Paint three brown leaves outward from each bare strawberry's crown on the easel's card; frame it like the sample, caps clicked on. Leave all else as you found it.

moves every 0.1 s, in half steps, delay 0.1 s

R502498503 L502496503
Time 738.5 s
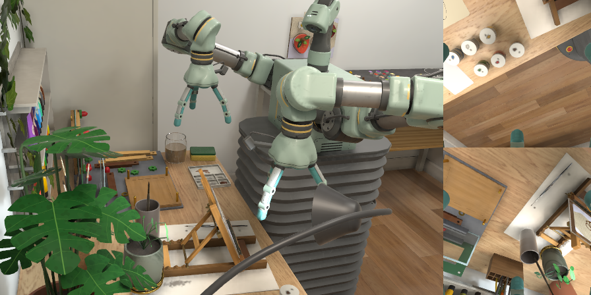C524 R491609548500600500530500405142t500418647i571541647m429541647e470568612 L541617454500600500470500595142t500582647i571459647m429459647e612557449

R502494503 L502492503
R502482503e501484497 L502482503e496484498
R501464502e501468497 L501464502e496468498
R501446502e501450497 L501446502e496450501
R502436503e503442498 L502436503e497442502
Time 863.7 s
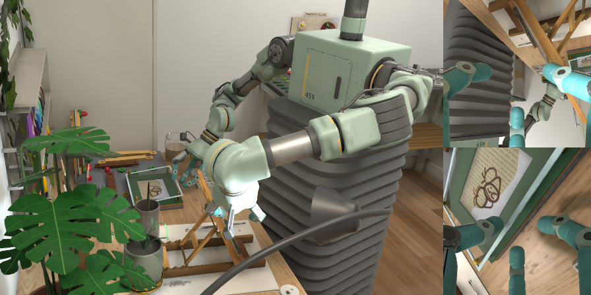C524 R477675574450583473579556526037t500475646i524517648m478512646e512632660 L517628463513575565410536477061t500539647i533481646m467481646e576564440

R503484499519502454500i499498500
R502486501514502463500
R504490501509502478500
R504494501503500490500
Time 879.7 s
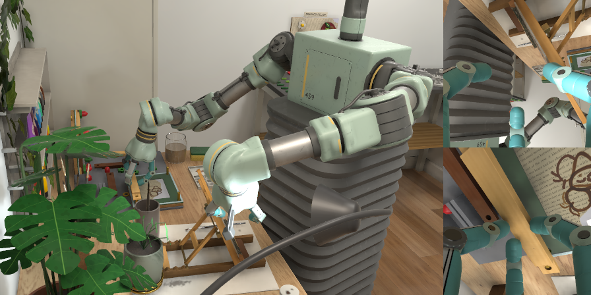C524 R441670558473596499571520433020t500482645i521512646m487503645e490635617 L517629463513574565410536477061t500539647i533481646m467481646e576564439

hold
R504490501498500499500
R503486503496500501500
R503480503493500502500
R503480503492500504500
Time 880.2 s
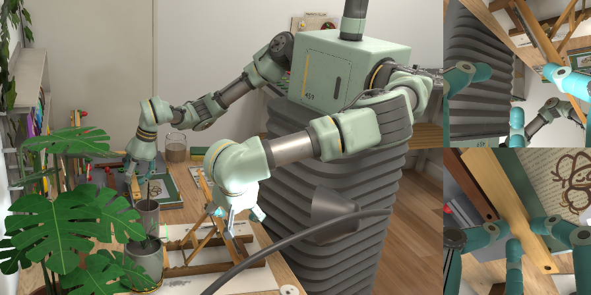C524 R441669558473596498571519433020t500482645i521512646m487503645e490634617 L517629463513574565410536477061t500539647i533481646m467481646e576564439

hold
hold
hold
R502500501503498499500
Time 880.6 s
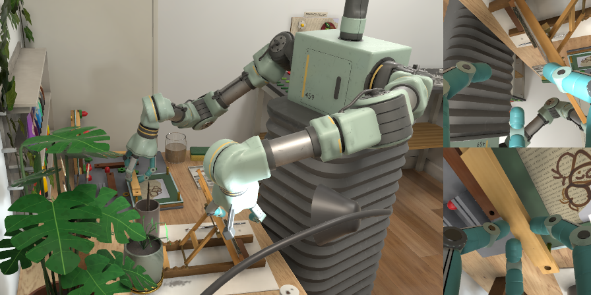C524 R441667558472596495571518432020t500482645i521512646m487503645e490634619 L517628463513574565410536477061t500539647i533481646m467481646e576564439

R502504501504498499500
R500506500
R500506500
R501502498
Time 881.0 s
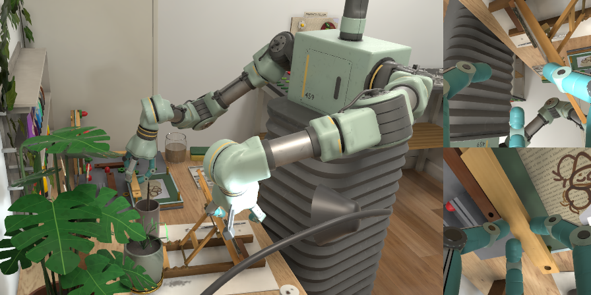C524 R441668558472596497572519433020t500482645i521512646m487503645e490634618 L517629463513574565410536477061t500539647i533481646m467481646e576564439

R504502499
hold
R506500502
hold
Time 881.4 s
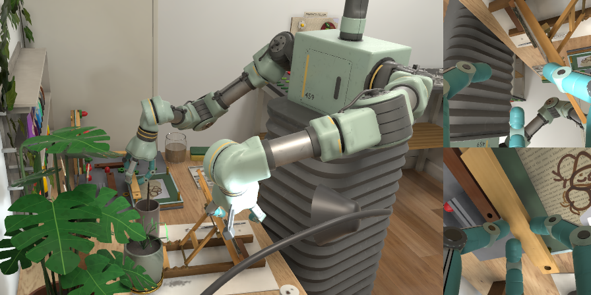C524 R441669558472596497572519433020t500482645i521512646m487503645e490635618 L517628463513574565410536477061t500539647i533481646m467481646e576564439

R503498503
R501498503
R499498502
R500498500
R501498498
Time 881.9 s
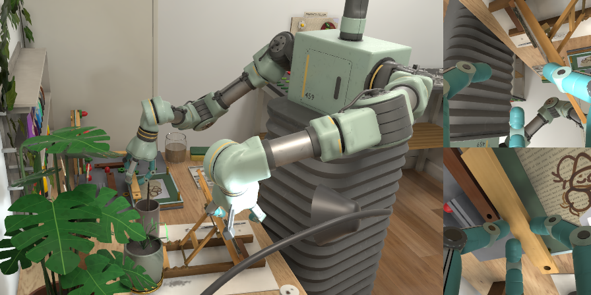C524 R441669558472596497572519433020t500483645i520512646m487503645e490635618 L517628463513574565410536477061t500539647i533481646m467481646e576564439

R503498499
R504500501
hold
hold
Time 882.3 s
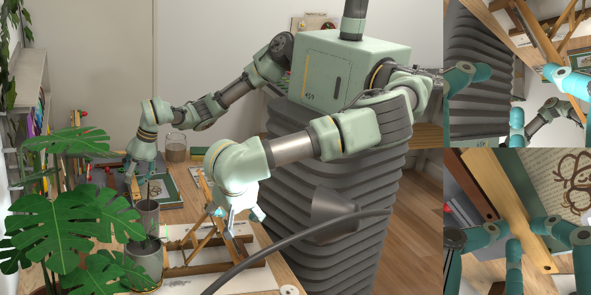C524 R441670558472596497572519433020t500483645i521512646m487503645e490635618 L517628463513574565410536477061t500539647i533481646m467481646e576564439

hold
R501504503499500497500
R501510503499500496500
R501518503t500499500i495497498m504502499
R502518501i494497498m505502499
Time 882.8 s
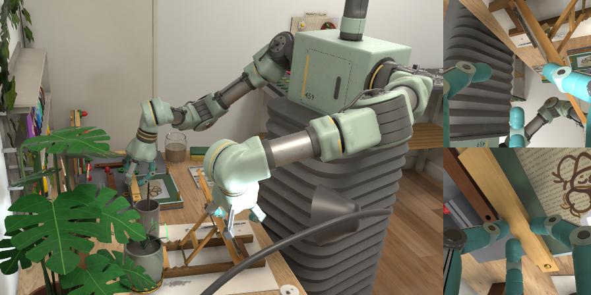C524 R441671558473596497572518433020t500483645i521512646m487503645e491635618 L517628463513574565410536477061t500539647i533481646m467481646e576564439

R502520501t500500499i493496497m506501498
R500518500t500500499i495497498m505502499
hold
R502504501i494497498m506502498
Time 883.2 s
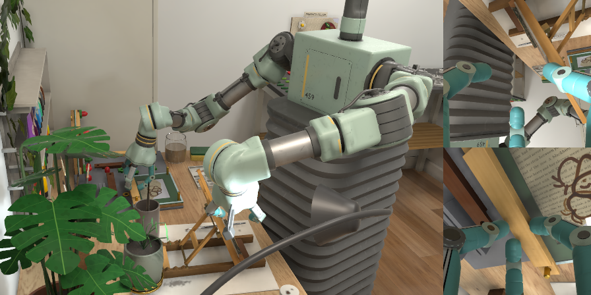C524 R441675558474596497572517433021t500482644i520512646m487503645e492636618 L517628463513574565410536477061t500539647i533481646m467481646e576564439

Rt500501500i493496497m506501497
Rt500502500m507501497
Ri492496497
hold
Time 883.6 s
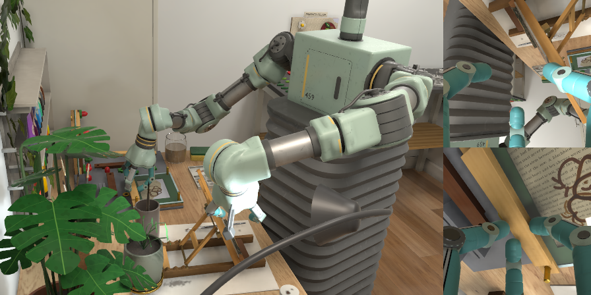C524 R441676558474596497572517433020t500483644i520511646m487503645e492637618 L517628463513574565410536477061t500539647i533481646m467481646e576564439

Ri493496497m507500497
Rt500498501i496497499m502502499
Rt500492502i501500500m494507501
Rt500489502i505503500m489510501
Rt500490502i505503501m489511502
Rt500495501m493507501
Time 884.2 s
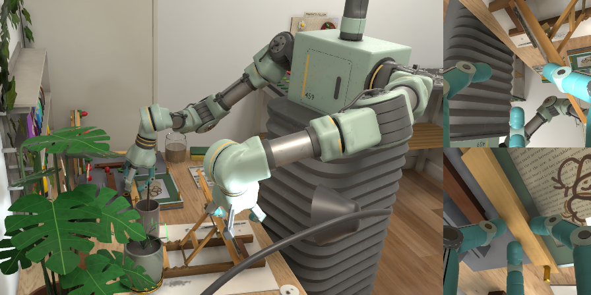C524 R441676558474596497572517433029t500476646i521512646m482508646e492637618 L517628463513574565410536477061t500539647i533481646m467481646e576564439

hold
Rm499501500
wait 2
R504494501
R508478502
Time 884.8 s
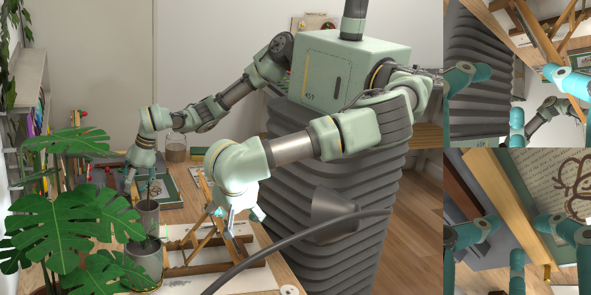C524 R441676558474596497572517433041t500471647i525514647m475515647e492637618 L517628463513574565410536477061t500539647i533481646m467481646e576564439

R511460506501502498500
R511450525503514497500e486484504
R506454548506528496500
R498470577509546492500
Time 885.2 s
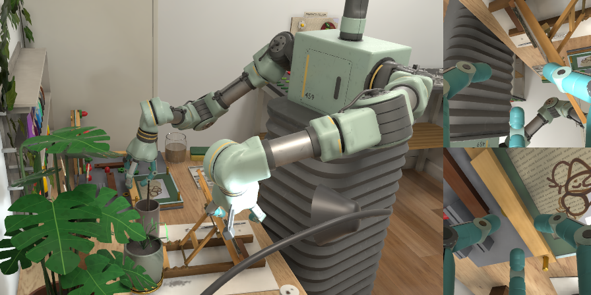C524 R442670560475597499570517430041t500471647i525514647m475515647e491635619 L517628463513574565410536477061t500539647i533481646m467481646e576564439

R491484592509556492500
R492494571507544492500
R497496537503524497500
hold
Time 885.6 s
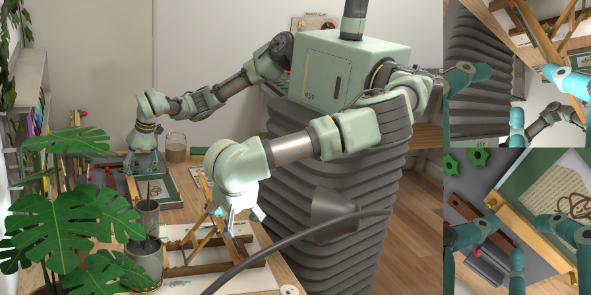C524 R441667574480598509548518414041t500471647i525514647m475515647e488630626 L517628463513575565410536477061t500539647i533481646m467481646e576564439

hold
hold
hold
R496498539506524496500t500496500i503502500m497502500e485472520
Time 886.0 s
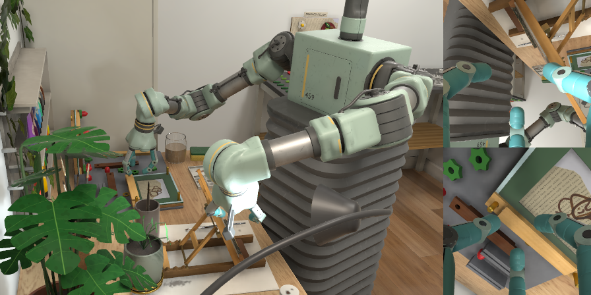C524 R441667574480598510547519414041t500471647i525514647m475515647e487629627 L517629463513574565410536477061t500539647i533481646m467481646e576564439

R490498577509546492500t500488500i510506500m490506500e477452539
R483496610512566489500t500480500i517510500m483510500e475440553
R484496615512570489500t500483500i515509500m485509500e483450547
R484496615512570489500e485454539
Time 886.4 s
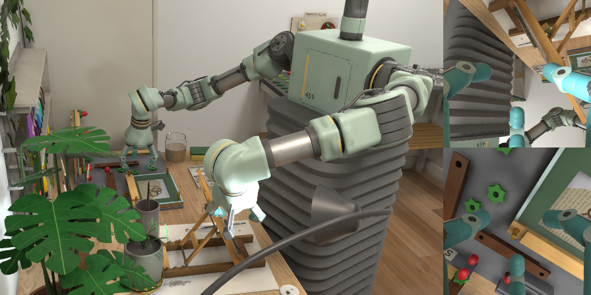C524 R439667587489597519524521405069t500456647i536521647m464521647e485622633 L517628463513574565410536477061t500539647i533481646m467481646e576564439

R484496615514570490500e489458534
R485496613514570490500e491460529
R485496613514570490500m499500500e491464522
R484496615512570489500e490468518
